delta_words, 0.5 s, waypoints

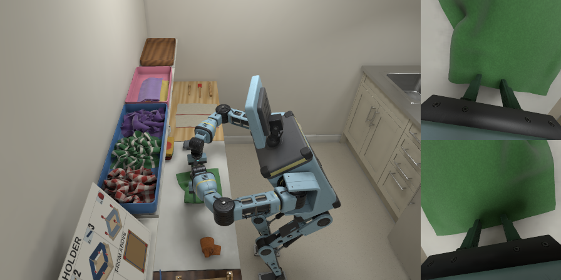R -59 1329 1373, 1 100 -1, -98 1 -18, 43. L -40 1329 1146, 0 100 0, 100 0 8, 40. Base. Camera 1348, 1 62 78, 100 -2 0

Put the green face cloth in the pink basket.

R down 1 ccw 1 close 3 L down 1 cw 1 B500500500
